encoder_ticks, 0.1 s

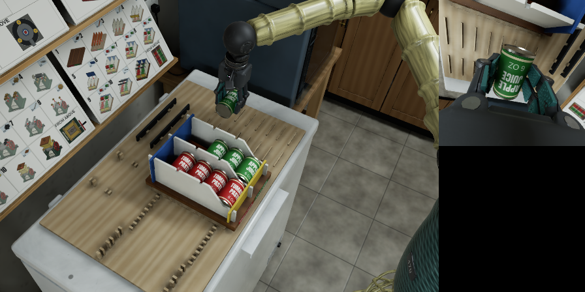R joints 140 67 42 109 -77 -83 -34, 667 -468 1008, 5 -4 -100, 92 -39 6, 53. Torso joints 577. Camera 600 485 1884, 6 -66 -75, -99 -14 4
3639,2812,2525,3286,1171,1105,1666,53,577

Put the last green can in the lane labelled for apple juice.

3627,2761,2553,3277,1190,1125,1699,43,577
